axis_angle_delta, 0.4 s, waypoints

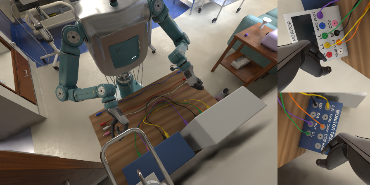R 558 -280 961, 53 -65 -54, 80 59 8, 10, tips 15 29 124, 15 65 126, 6 43 74. L 554 261 959, 50 67 -55, -83 55 -8, 10, tips 15 -29 124, 16 -65 125, 6 -43 74. Base. Camera 728 -239 1582, -45 24 -86, 51 86 -3

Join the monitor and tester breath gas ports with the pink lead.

right position: -4.9 -1.9 -3.7; rotation: 0.02 0.04 -1.00 26.0; gripper: 1.0; thumb: 0.0 0.0 0.0; index: 0.0 0.0 0.0; middle: 0.0 0.0 0.0
left position: -4.7 3.0 -3.9; rotation: -0.03 0.05 1.00 24.5; gripper: 1.0; thumb: 0.0 0.0 0.0; index: 0.0 0.0 0.0; middle: 0.0 0.0 -0.1
base: 0.0 0.0 0.0
